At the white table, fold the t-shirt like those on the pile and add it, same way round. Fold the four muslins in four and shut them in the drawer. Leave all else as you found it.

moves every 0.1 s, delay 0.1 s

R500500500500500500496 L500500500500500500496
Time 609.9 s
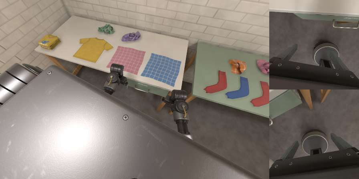C563 R572699313500600500587500451110e566641235 L475693358500600500587500451110e453644284 E529563

R502497497501500500500 L502498499501500500500
R506492493502500499488 L504494497502500499488
R511487487504500498500 L507489494504500498500
R514482483505500497491 L510485492505500497491
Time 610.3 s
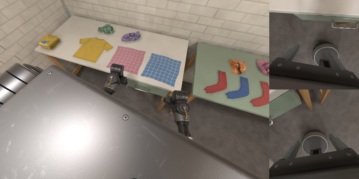C563 R574696310501600503587500451098e567642230 L476691357501600503587500451098e453644281 E529563

R517479479506500496500 L513482490506500496500
R519477478507500496492 L515481489507500496492
R520475477508500496500 L515480490508500496500
R520475477507500496491 L514480490507500496491
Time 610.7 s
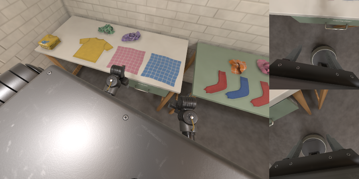C563 R582686301507599513587501451081e570644217 L482683353507599513587501451081e452644275 E529563

R520475477507500495500 L515479490507500495500
R520475477507500495492 L515480490507500495492
R519476478507500496500 L515481490507500496500
R518478479507500496496 L514482491507500496496
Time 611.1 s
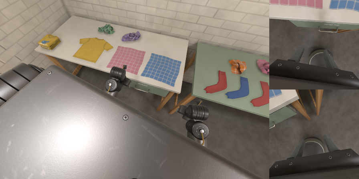C563 R589677293512597522587500451064e572644207 L487676349512597522587500451064e451644270 E529563

R515482483506500497500 L511485493506500496500
R512486486504500497500 L508488494504500497500
R507491492 L505493496
R504496497 L503497498501500499500
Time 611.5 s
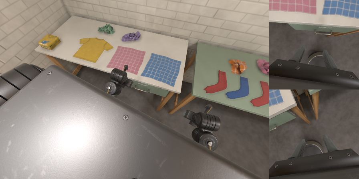C563 R595669286517594530587500451060e572644198 L492669347517594529587500451060e447644267 E529563

L501500500
hold
hold
hold
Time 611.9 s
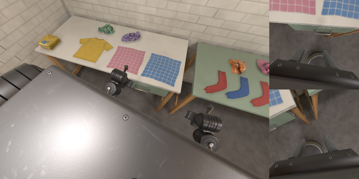C563 R596669286517594529587500451060e572644198 L492669346517594530587499451060e447644266 E529563

B500500504
B500500512
B500500520
L499500500 B500500528
B500500535
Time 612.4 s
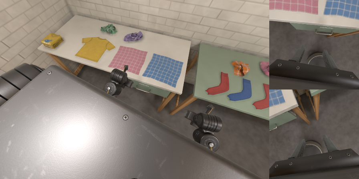C563 R595669286517594529587500451060e571644198 L492669346517594530587499451060e447644266 E529563

R499500501 L499500500 B500500542
B500500548
B500500555
B500500561
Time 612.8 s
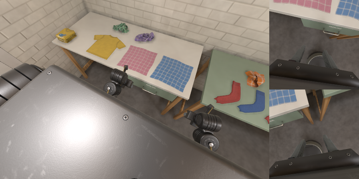C563 R595670286517594529587500451060e572644199 L492669346517594530587499451060e446644265 E529563

L499500500 B500500566
B500500570
B500500574
B500500578
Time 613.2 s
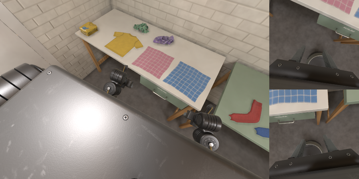C563 R595669286517594529587500451060e573644200 L492669346517594530587499451060e446644264 E529563

B500500581
B500500583
L499499500 B500500584
R499500500 B500500584
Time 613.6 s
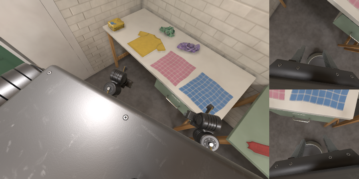C563 R595669286517594529587500451060e573644200 L492669346517594530587499451060e446644264 E529563

B500500584
B500500582
R500499500501500500500 B500500581
B500500579
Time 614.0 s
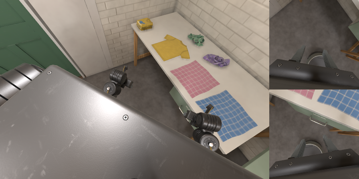C563 R595670286517594529587500451060e572644198 L492669346517594530587499451060e447644266 E529563

R500500500 B500500575
B500500572
B500500567
B500500562
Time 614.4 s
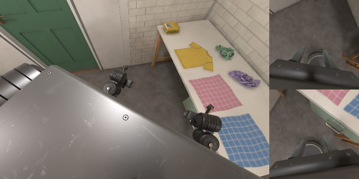C563 R595669286517594530587500451060e572644199 L492669346517594530587499451060e446644265 E529563

L501500500 B500500557
B500500550
R500500499 B500500543
B500500536
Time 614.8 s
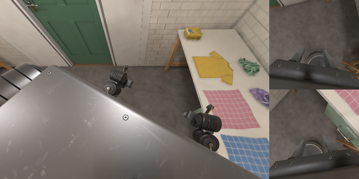C563 R595669286517594530587500451060e572644197 L492669346517594530587499451060e447644266 E529563

R501500499 B500500530
L501500499 B500500522
B500500514
R500500499 L501500500 B500500506
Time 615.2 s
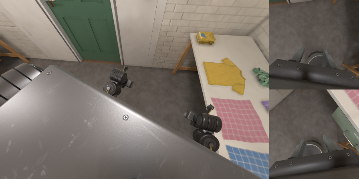C563 R595669286517594530587500451060e571644198 L492669346517594530587499451060e447644266 E529563

B502500502
B506500500
B512500500
B518500500
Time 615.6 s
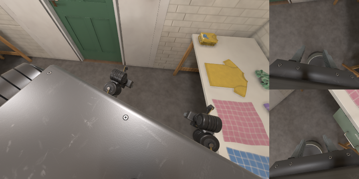C563 R596669286517594530587500451060e572644199 L492669347517594530587499451060e448644268 E529563

B523500500
B528500500
B533500500
B539500500
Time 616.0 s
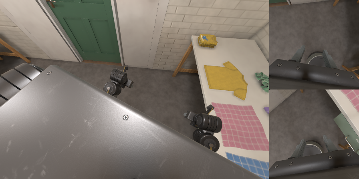C563 R596669286517594530587500451060e572644199 L492669346517594530587499451060e448644268 E529563

B543500501
B547500501
B551500501
B556500501
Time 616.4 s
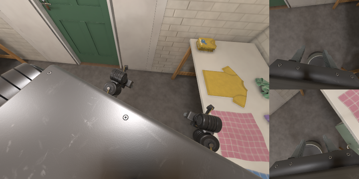C563 R595669286517594530587500451060e573644200 L492669346517594530587499451060e448644269 E529563

B558500501
B562500501
B565500501
B568500501
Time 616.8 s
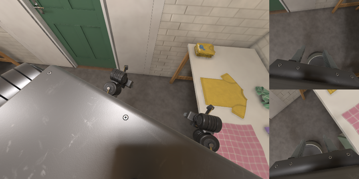C563 R596669286517594530587500451060e573644201 L492669346517594530587499451060e449644270 E529563

B569500501
B571500501
B574500502
B574500502
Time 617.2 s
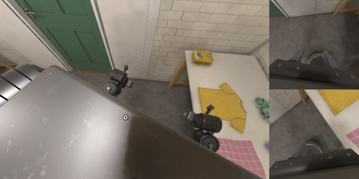C563 R596669286517594530587500451060e573644201 L492669346517594530587499451060e449644270 E529563

B575500501
B574500501
B574500501
B574500502
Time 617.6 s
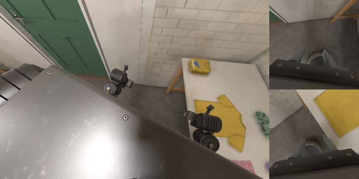C563 R595670285517594530587500451060e573644200 L492669346517594530587499451060e449644270 E529563

B572500501
B572500501
B570500501
B567500502
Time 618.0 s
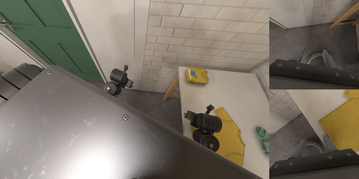C563 R595669286517594530587500451060e573644200 L492669346517594530587499451060e449644270 E529563

B564500501
B561500501
B559500501
B554500501
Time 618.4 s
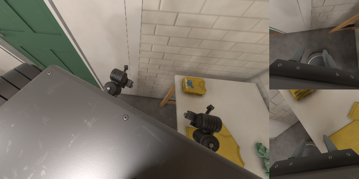C563 R595670285517594530587500451060e573644200 L492669346517594530587499451060e448644269 E529563

B551500501
B547500501
B541500501
B536500501
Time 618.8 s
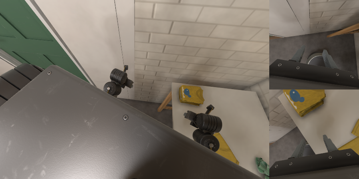C563 R595670285517594530587500451060e571644197 L492669346517594530587499451060e447644266 E529563

B533500500
B527500500
B522500500
B516500500
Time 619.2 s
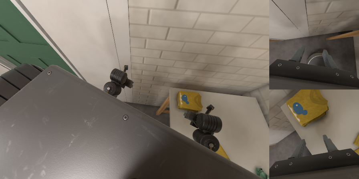C563 R595670285517594530587500451060e571644198 L492669346517594530587499451060e447644267 E529563

B511500500
B506500500
B502500498
B500500491
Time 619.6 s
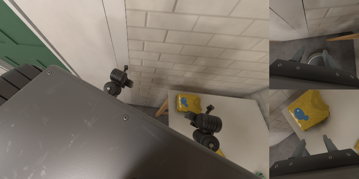C563 R595670285517594530587500451060e571644197 L492669346517594530587499451060e447644266 E529563

B499500482
B500500472
R501500499 L501500500 B500500464
B500500456
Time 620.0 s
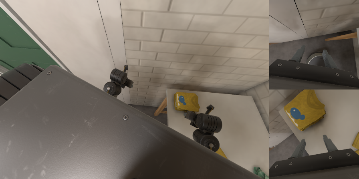C563 R596669286517594530587500451060e571644196 L492669346517594530587499451060e448644267 E529563

L501500500 B500500449
R500499500500501500500 B500500443
L501500500500501500500 B500500437
R501500499 B500500431
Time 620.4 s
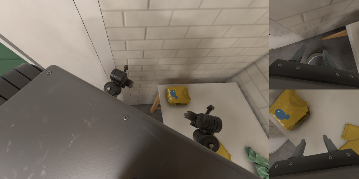C563 R596669285517594530587500451060e571644195 L492669346517594530587499451060e448644268 E529563

B500500426
B500500423
B500500420
B500500417
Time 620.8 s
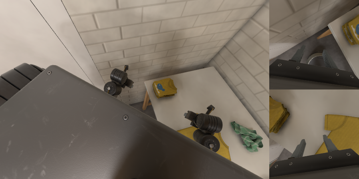C563 R596669285517594530587500451060e570644195 L493669346517594529587499451060e449644268 E529563

B500500417
B500500417
B500500419
B500500421
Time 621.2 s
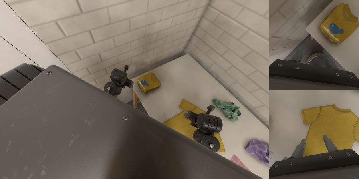C563 R596669285517594530587500451060e571644197 L493670346517594529587499451060e447644266 E529563

B500500425
B500500428
B499500432
B499500439
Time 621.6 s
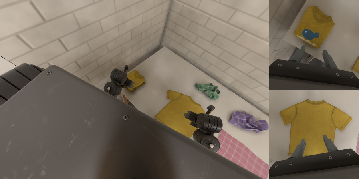C563 R596669285517594530587500451060e570644195 L493670346517594529587499451060e448644268 E529563

B500500446
B501500454
R499500501 L499500500 B500500461
B500500469
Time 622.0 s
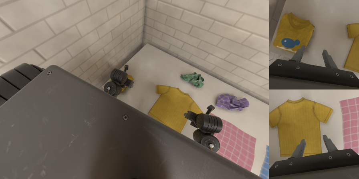C563 R596669285517594530587500451060e571644197 L493669347517594530587499451060e447644267 E529563

B500500477
R500500500 B500500486
R500500501 L499500500500499500500
hold
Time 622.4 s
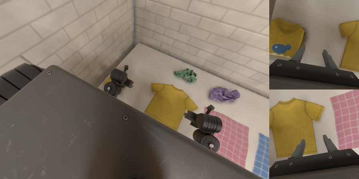C563 R596670285517594530587500451060e571644197 L492669346517594530587499451060e447644266 E529563

hold
hold
hold
hold
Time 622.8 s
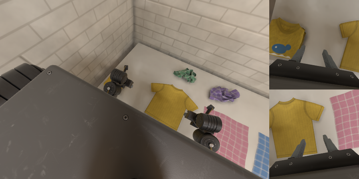C563 R596669285517594530587500451060e572644197 L492669346517594530587499451060e447644266 E529563

E490497
E466491
E437484
E417479
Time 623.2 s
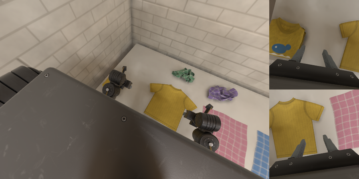C562 R593670289516594531589500454060e573644200 L487670345516594530589499455060e446644264 E527563

E419480
E442485
hold
hold
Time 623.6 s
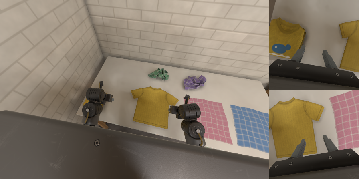C557 R572671314505594534599500485060e581645223 L453671333505594534599499486060e440646242 E508558

hold
hold
hold
hold
R492501498499500500500 L504501504
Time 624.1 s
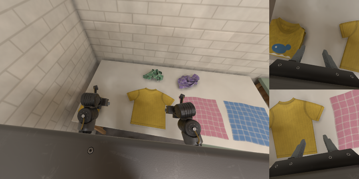C557 R568671316503594534599500490060e582645226 L449671330504594534600499491060e440646239 E506557

R484502496498501500496 L509502508499501500496
R475503495497501500500 L515503513497501501500
R469505494496501501495 L519505517497502501495
R464507493495501501500 L521507519497502501500
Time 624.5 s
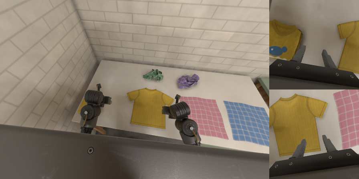C557 R559672314504595530599500488054e585645230 L454672335503595531599500489054e437646246 E506557

R461508493494501501497 L524508520497502500497
R460509492494501501500 L524509521496502500500
R460511492495502502497 L524510521496502500497
R461512493495502501500 L524511521497502500500
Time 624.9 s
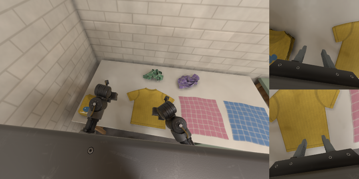C557 R542676311503597523599500486048e582645237 L464676344503597526599500486048e440645259 E506557

R462512494494501501497 L524512520497502500497
R461512494494501501500 L523513520497502500500
R462513494495501501500 L522513520496502501500
R463514494496501501500 L523514520496501501500
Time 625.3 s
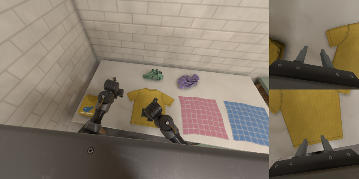C557 R528681309503599516599499484045e576646241 L473681352503598522599500484045e444644267 E506557

R464516495497501501495 L523515520496500500497
R465518496498500501500 L522517520495500500500
R465519496498500501497 L522519520495500501500
R467519496498500501500 L521519519496500501500
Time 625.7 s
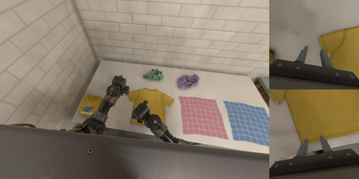C557 R511689307502599511599499483037e566645248 L483689361502599514599500484042e452638282 E506557

R471518496498500501500 L519518517496500500500
R476515497498500501500 L515515513497500500500
R483512498 L511511509498500500497
R491506499 L506506505499500500497
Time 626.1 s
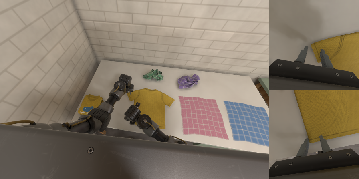C557 R501696305502600509599500483037e560644251 L490696367501600509599500483041e458633291 E506557

L502502502
hold
hold
hold
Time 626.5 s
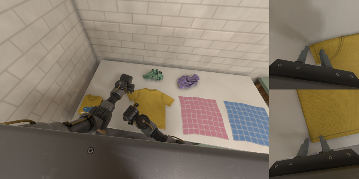C557 R500696305502600509599500483037e560644251 L490697368502600509599500484039e459632292 E506557

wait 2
R501502499499500500500 L502501500499500501500
R501504499498500500497 L503503499498500501500
R502505499498500501500 L504504500
R502505499 L503505500498500500500
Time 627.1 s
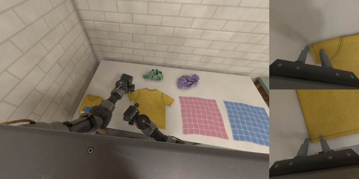C557 R501697305502600507599500483037e559644251 L491697367501600508599500483039e460631293 E506557

R502505499498499500500 L503505500498500500500
R502505499498499500500 L504504499498500501500
R502505499498500500500 L504504499498500501500
R502505499 L503504500
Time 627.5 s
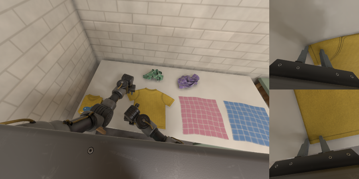C557 R502699305501600504599500484034e558644249 L493699367500600504599501483039e462629295 E506557

R501503500499500500500 L502503500499500500500
hold
L501499500500500500497
L500500499
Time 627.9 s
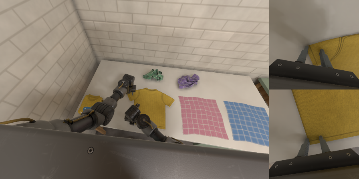C557 R502701305501600503599500484034e557644249 L493700367500600503599501484039e462629296 E506557

hold
hold
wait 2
R500501500
R500502500 L500501500500500500503
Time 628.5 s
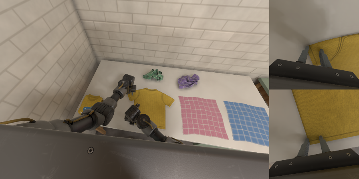C557 R502701305501600503599500484034e557644249 L493700367500600503599501484036e462629296 E506557

R500502500 L500503500
R500503500 L500503501
L500504500500500500497
R500502500
